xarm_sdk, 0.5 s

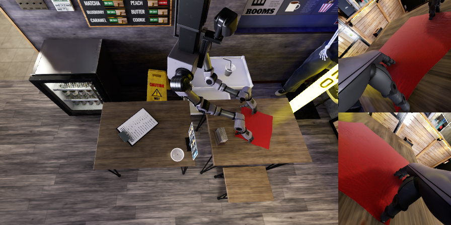R 645 -140 753, 1 0 -100, 100 9 1, 96, tips 15 -14 123, 26 107 124, 5 111 124, -16 106 122, -40 102 103. L 617 131 753, 1 0 -100, -98 21 -1, 96, tips 16 17 121, 26 -106 124, 5 -112 124, -16 -106 122, -40 -102 103. Base. Camera 238 -866 2200, -17 41 -90, 91 41 2
right.set_servo_cartesian([645.0, -139.9, 753.2, 179.6, 0.1, 95.4])
right.set_gripper_position(850)
right.move_thumb(14.8, -13.5, 122.5)
right.move_index(26.1, 107.5, 123.7)
right.move_middle(5.0, 110.6, 124.2)
right.move_ring(-16.1, 105.7, 122.0)
right.move_little(-39.6, 101.6, 103.4)
left.set_servo_cartesian([617.4, 130.7, 752.7, -179.3, 0.2, -101.9])
left.set_gripper_position(850)
left.move_thumb(15.6, 16.9, 121.2)
left.move_index(26.0, -105.9, 124.3)
left.move_middle(5.0, -112.0, 124.2)
left.move_ring(-16.1, -106.0, 122.1)
left.move_little(-39.6, -101.7, 103.3)
base.move(0.0, 0.0, 0.0)

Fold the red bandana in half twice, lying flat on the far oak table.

right.set_servo_cartesian([640.6, -140.0, 749.2, 180.4, 0.0, 95.4])
right.move_thumb(15.8, -11.3, 122.9)
right.move_index(25.9, 106.3, 124.5)
right.move_middle(5.0, 108.3, 125.3)
right.move_ring(-16.1, 106.0, 121.9)
right.move_little(-39.8, 101.8, 103.5)
left.set_servo_cartesian([614.7, 130.5, 748.2, -180.0, 0.0, -101.9])
left.move_thumb(15.6, 12.9, 123.2)
left.move_index(26.2, -105.8, 124.4)
left.move_middle(5.0, -108.2, 125.0)
left.move_ring(-16.1, -106.3, 122.1)
left.move_little(-39.3, -102.5, 103.6)
base.move(0.1, -0.1, 0.0)
